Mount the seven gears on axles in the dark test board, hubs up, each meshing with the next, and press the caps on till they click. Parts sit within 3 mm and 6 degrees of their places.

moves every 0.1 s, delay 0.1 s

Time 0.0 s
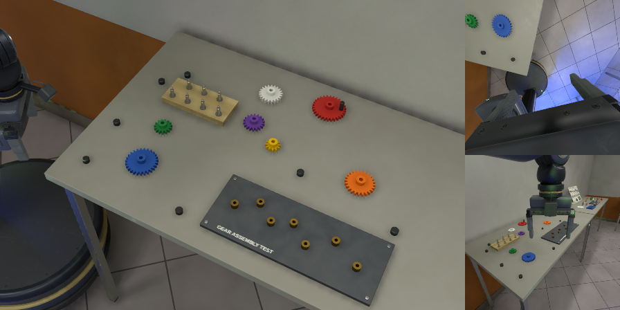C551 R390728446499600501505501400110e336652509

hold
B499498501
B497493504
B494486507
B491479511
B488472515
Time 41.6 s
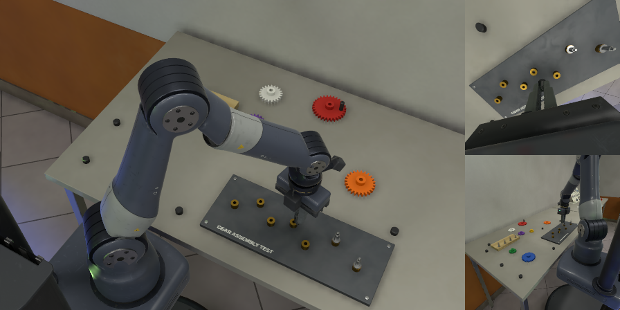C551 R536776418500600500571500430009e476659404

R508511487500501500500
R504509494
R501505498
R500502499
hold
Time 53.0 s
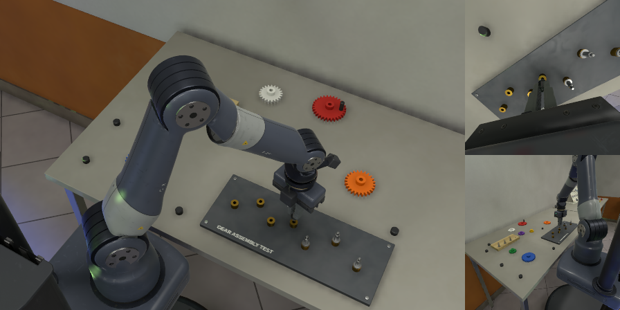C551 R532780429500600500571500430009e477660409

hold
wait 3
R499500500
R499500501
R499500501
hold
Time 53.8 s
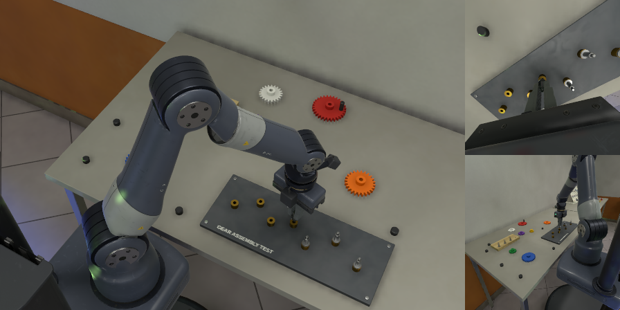C551 R532780429500600500571500429009e478660409

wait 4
R499501499
R499503499
R500504499
R500504500
R500506500
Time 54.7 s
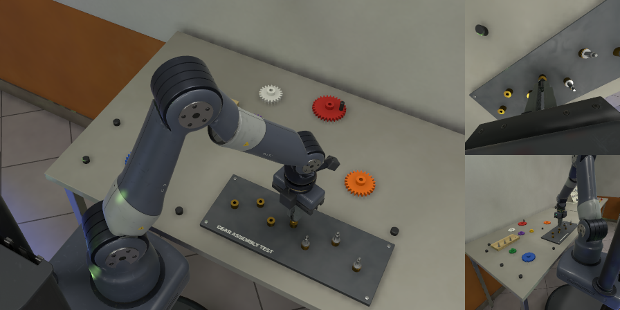C551 R532782429500600500571500429009e479661409

R500508500
R500507499
R500505499
hold
hold
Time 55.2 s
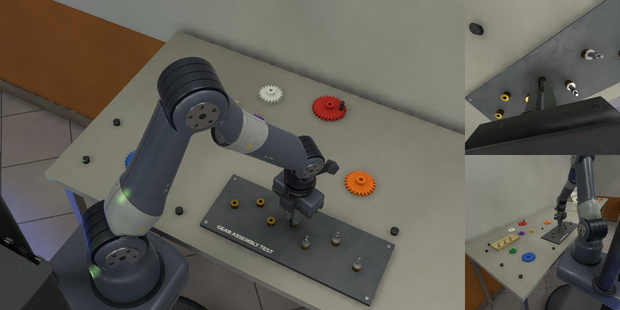C551 R532785429500600500571500430009e481662410

R499501500500500500511
hold
R500501500
hold
hold
hold
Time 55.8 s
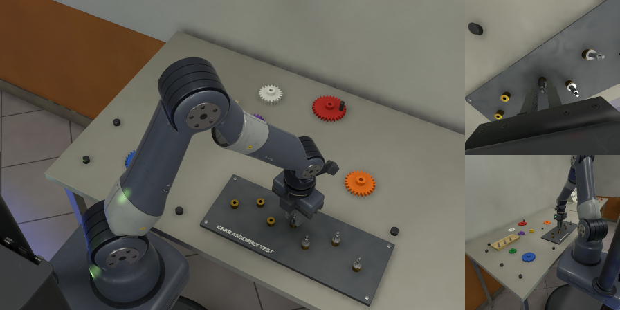C551 R532785429500600500571500430020e481662410

R500495500
R499490500
R499485499
R498480501500500500504
R493478511
R484479522500499500500
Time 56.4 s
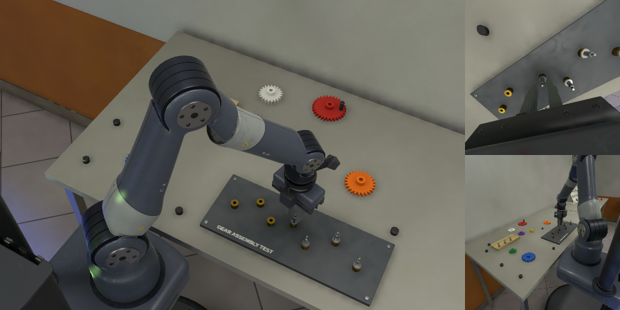C551 R532778430500600500571500429024e474659409

R476483534500497500500
R471487541500496500500
R469491545500497500500
R468493546501497501500
R468495546501496501500
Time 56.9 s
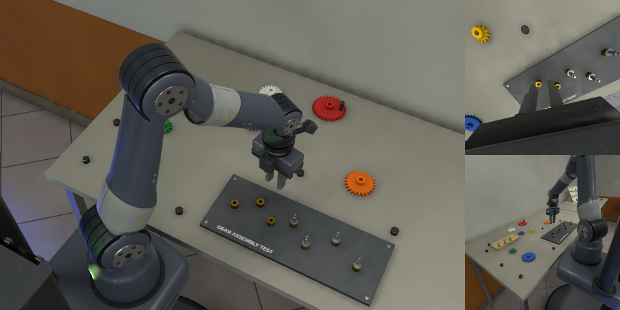C551 R518770450501600499574499433024e465656414

R469497545501496500500
R468498546501497500500
R468498546500497501500
R468499546500496501500
R468500546501496501500
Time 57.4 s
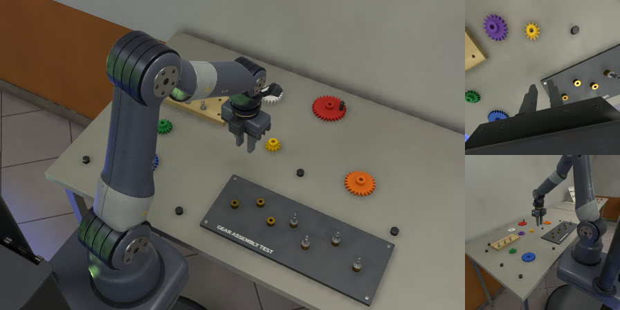C551 R501769475500600499579499438024e460658424

R468501546501497501500
R468502546501497500500
R469503545501496500500
R469504545501496501500
R469505545500497501500
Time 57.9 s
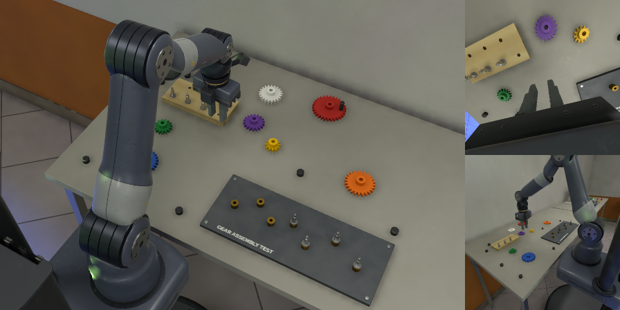C551 R483770503500600500583500444024e457663439

R469506545500497500500
R471508542501497500500
R475509536501497501500
R479510529501497501500
R484511522501498500500
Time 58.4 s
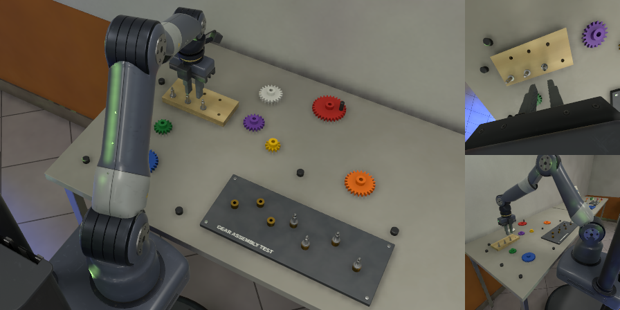C551 R470774524500600500586500449024e453673454

R491509513
R496507506
R499505501
R500502500
hold
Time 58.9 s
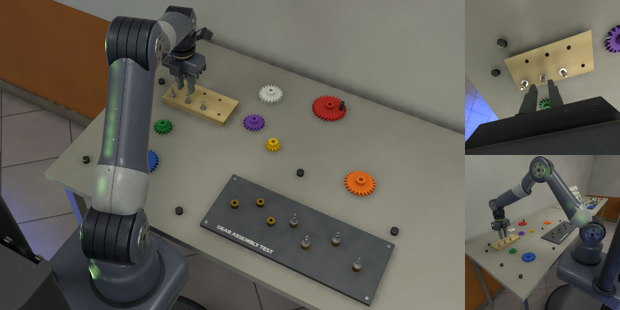C551 R466779529500600500586500450024e452677458

hold
hold
hold
R501499498
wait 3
R501502498
R502507497
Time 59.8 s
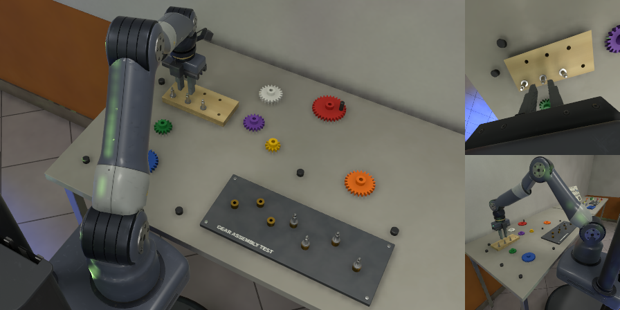C551 R466779529500600500586500450024e452676458

R502514497
R501518498500499500494
R500514499
R500506499500500500500
R500502499
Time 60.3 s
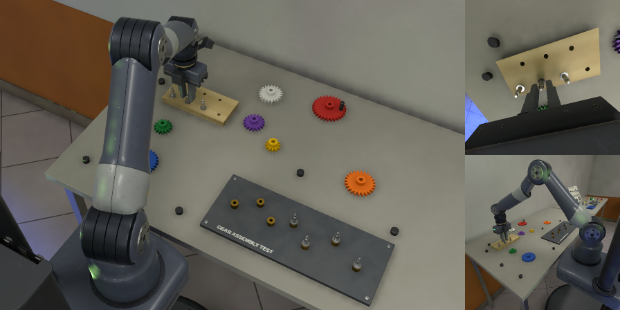C551 R467786528500600500587500450018e453679460

hold
hold
R500498499500500500482
hold
hold
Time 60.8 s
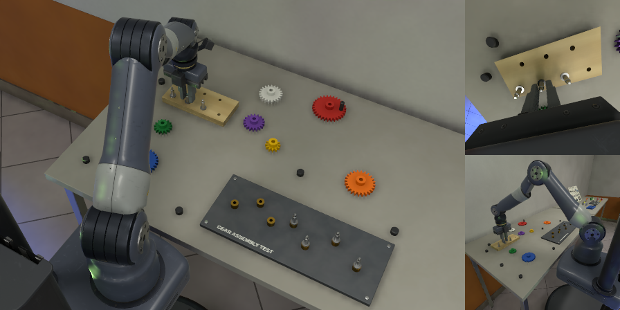C551 R467786528500600500587500450010e453679460

hold
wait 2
R500496499
R500491499
R500485499
R501479498
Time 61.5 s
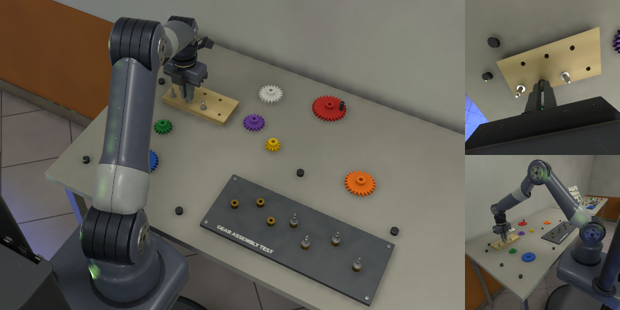C551 R466783529500600500587500450009e452678459

R504472493
R508468484500501500500
R515469472500502500500
R521474461500503500500
R525481455500504500500
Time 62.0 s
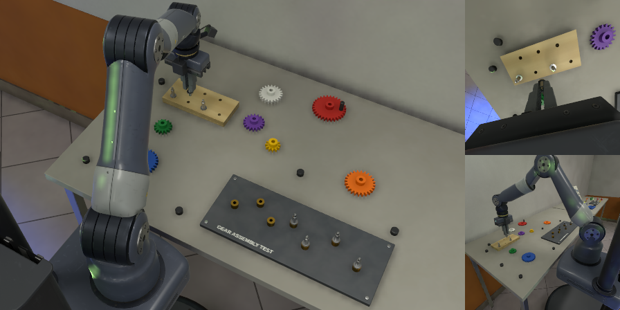C551 R472768518500600501585500448009e453667446

R526487453499504500500
R527492452499504500500
R527495452500504500500
R527497451500503500500
R526499452499503500500
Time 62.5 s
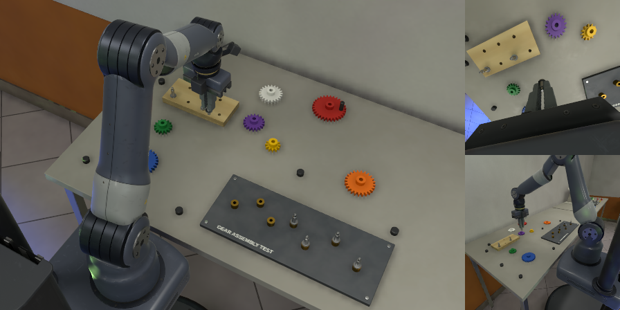C551 R485764494500600501582501442009e455658428

R527501452499504499500
R527502452500504499500
R526503452500504500500
R527505452499504500500
R527507452499503499500
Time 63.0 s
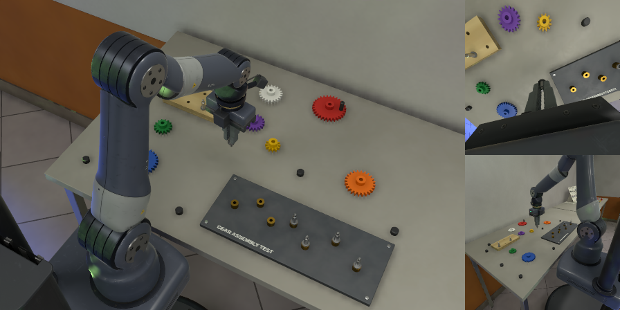C551 R498765468500600501577501436009e457654415

R527509453499503499500
R526510453499504500500
R526512454499504500500
R524514457499503499500
R522516462500503499500
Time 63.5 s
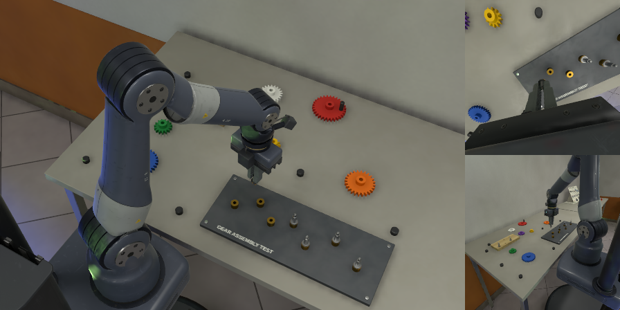C551 R512771443500600500573501431009e461654409

R517516470
R513516478499501500500
R507513488499501500500
R504510494
R501506498
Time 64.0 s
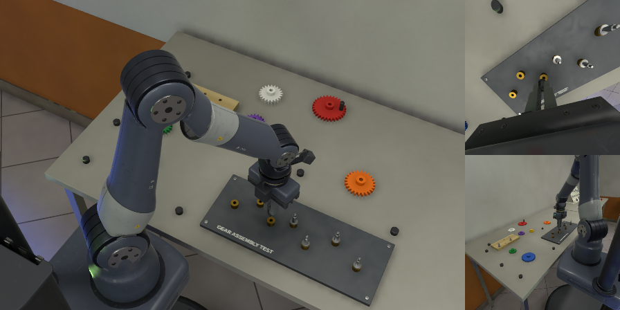C551 R519779430500600500571501429009e469656408

hold
R500500500
hold
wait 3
R499501501
hold
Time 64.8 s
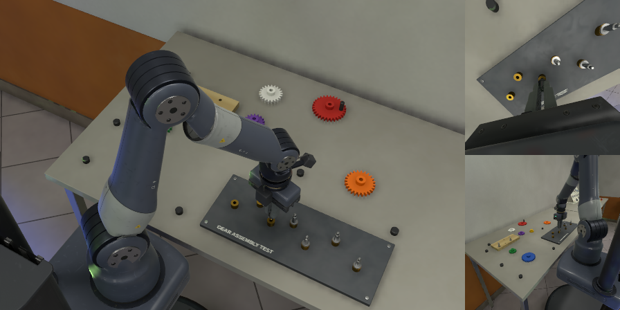C551 R519780430500600500571500429009e469657408

R499500500
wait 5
R500501499
R500503499
R500504499
R500505499
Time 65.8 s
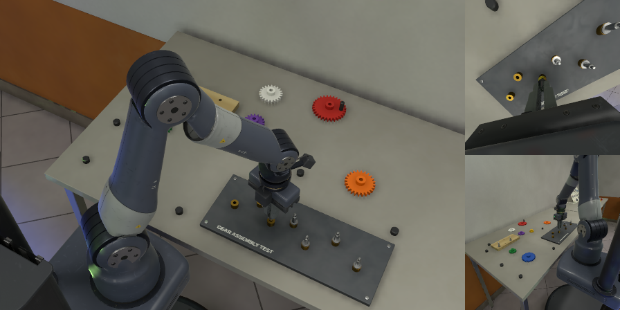C551 R519781430500600500571500429009e470657409

R500507500
R500508500
R500507500
R500505500
hold
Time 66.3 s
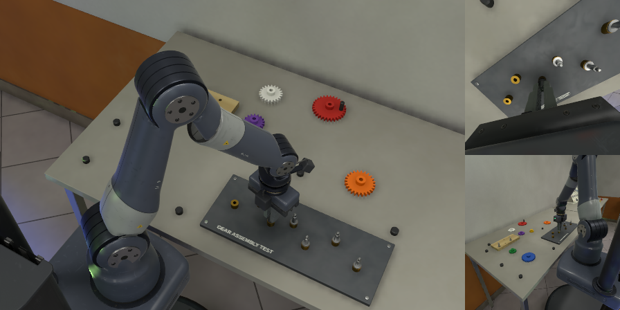C551 R519785430500600500571500429009e473658410

hold
R500502500500500500511
hold
hold
hold
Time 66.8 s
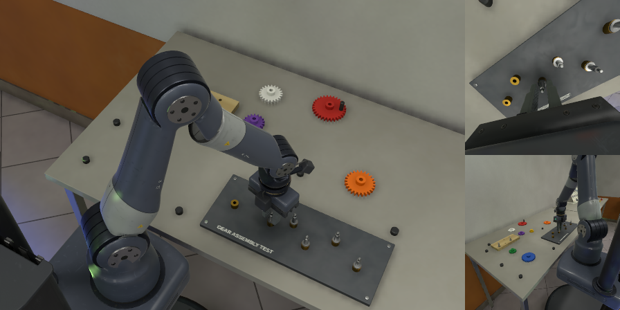C551 R519785430500600500571500429020e473659410

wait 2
R500495499
R500490499
R500484500
R499480502500500500504
R494479511500499500500
R488480523500498500500
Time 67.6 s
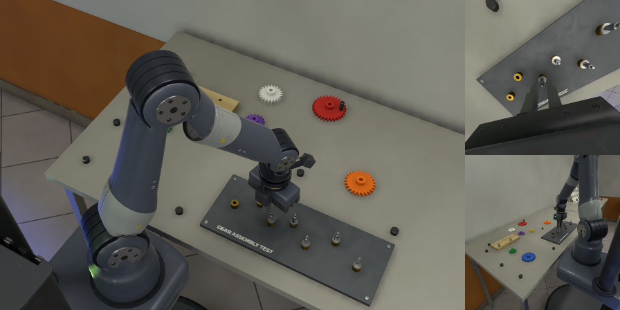C551 R518777432500600500571500430024e466656408

R483484535500497500500
R479488543500497500500
R478493547500496500500
R477495547501496501500
R478496547501496501500
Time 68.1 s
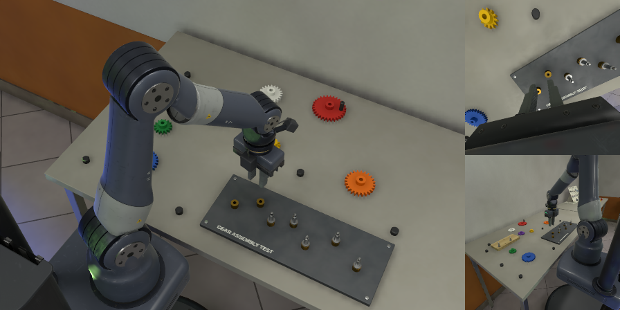C551 R508771455500600500575500434024e460655414

R478497547501496500500
R477499548501496500500
R477500547500496501500
R477500547500496501500
R478501546501496500500
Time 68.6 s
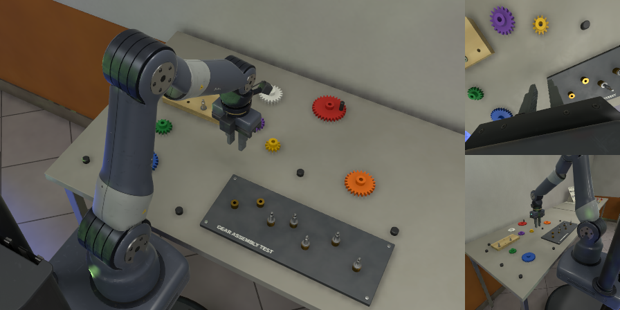C551 R496770481500600499580499440024e459658426

R478502546501496500500
R477503547501496501500
R477504547501496501500
R478505546501497500500
R480507542500497500500
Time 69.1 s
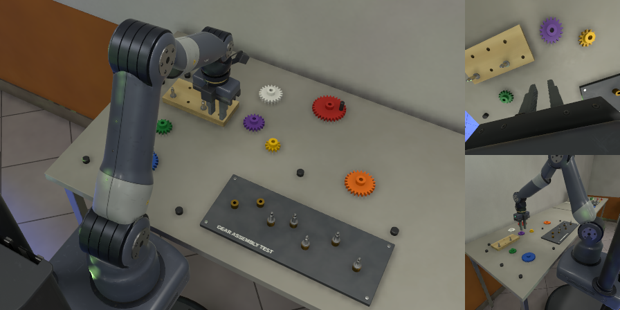C551 R485772504500600500584500446024e458666442

R482509538500497500500
R486509530501497500500
R489509522
R493509513501499501500
R497507507
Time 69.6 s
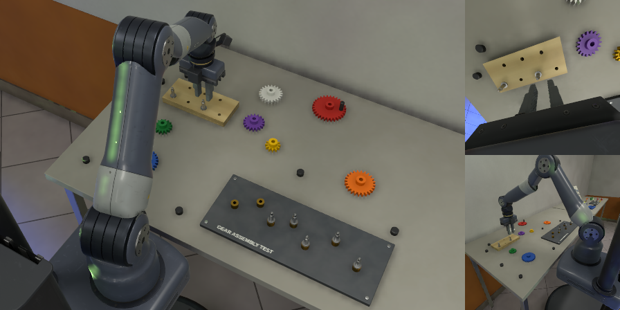C551 R477777522501600500586499449024e457674453

R499504502
R500501500
R500500499
hold
hold
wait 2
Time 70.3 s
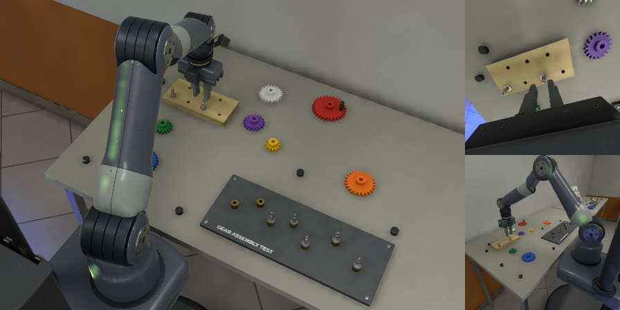C551 R477779523500600500586500450024e457675454

R501499498
hold
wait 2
R501502498
R502507497
R502514498
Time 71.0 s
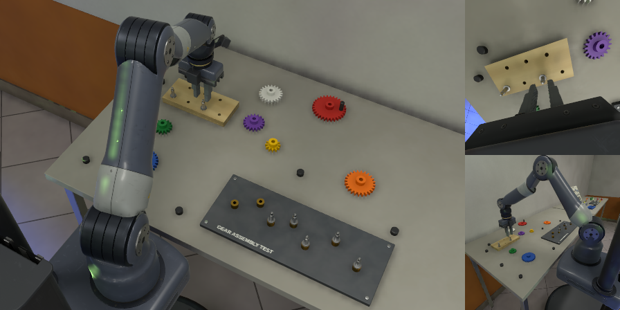C551 R477780522500600500586500450024e457675454

R501518499500500500495
R500514499
R500507499
R500502499
R500500499
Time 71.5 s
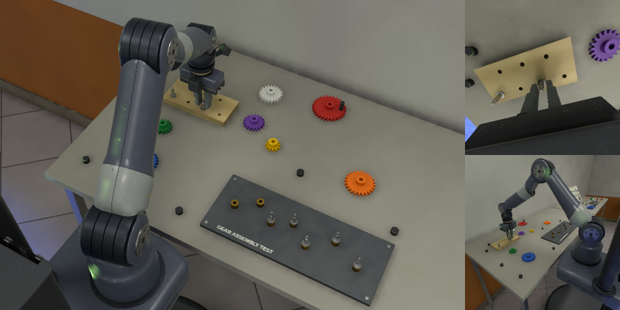C551 R478787522500600500586500450019e458677457

R500499499500500500481
hold
hold
hold
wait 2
R500495499
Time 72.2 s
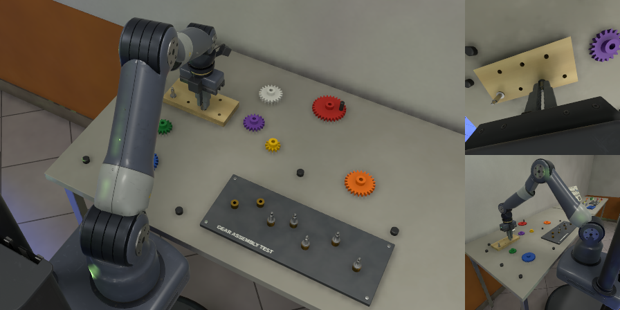C551 R478786522500600500586500450009e458677457

R500491499
R500485499
R501481497
R505479488
R511481476500501500500
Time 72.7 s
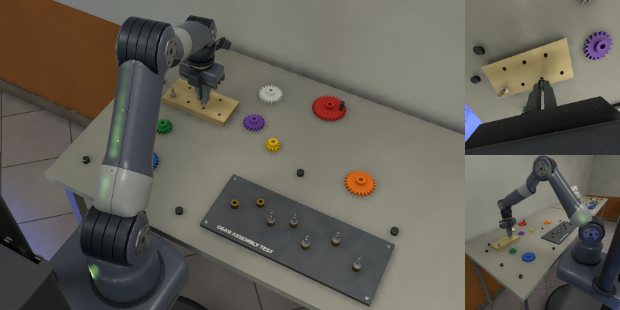C551 R479778519500600500586500450009e457673453

R516484465
R520488458500502500500
R522492454500502500500
R522495454499502500500
R522496454499502499500
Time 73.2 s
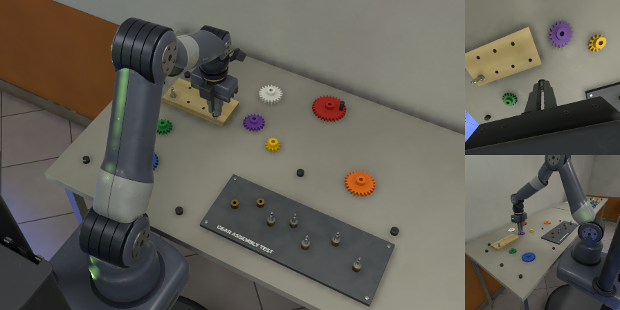C551 R489773496500600500584500446009e459663437

R521497454500502499500
R522499453500503500500
R522500454
R522501455499502500500
R521501454499502499500
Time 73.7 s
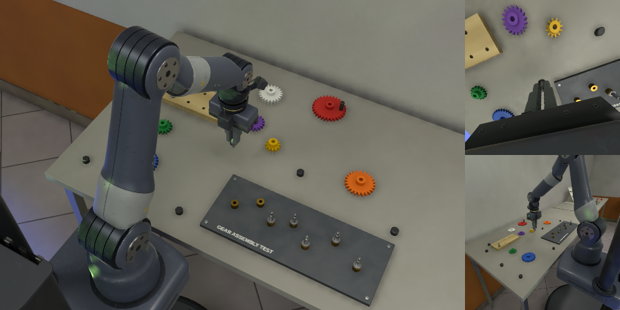C551 R501773471500600500582501443009e461658424

R522503454499503499500
R521504455
R520506458500502500500
R518507462500502500500
R515509469
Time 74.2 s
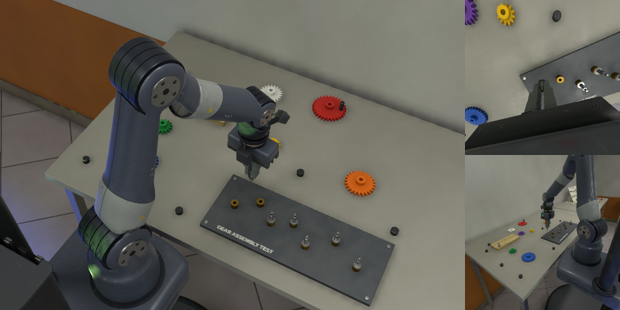C551 R511776449500600501580501440009e464656414

R511510477499501499500
R507509486
R503507493
R501504497
R500502499
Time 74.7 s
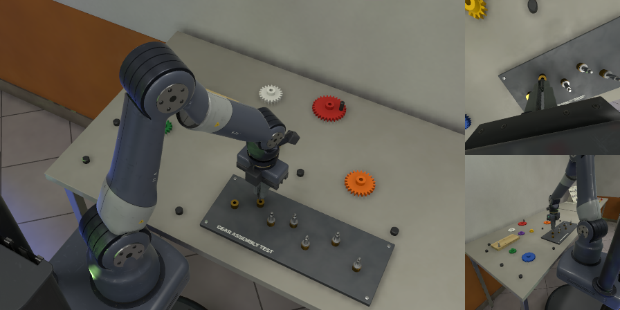C551 R513780443500600500579500439009e467657413

hold
R500500500
hold
hold
hold
hold
hold
R500500500
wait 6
R499501500
R499503499
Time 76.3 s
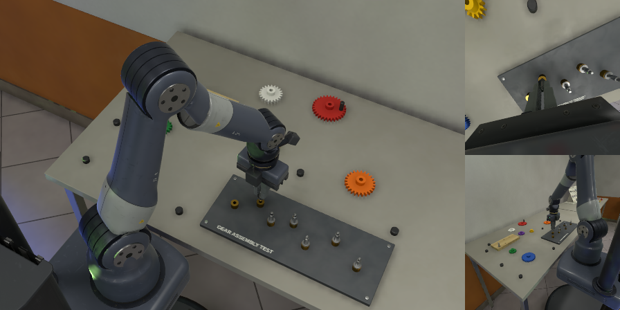C551 R513781444500600500579500439009e468657414

R500504499
R500505499
R500507500
R500508500
R500507499
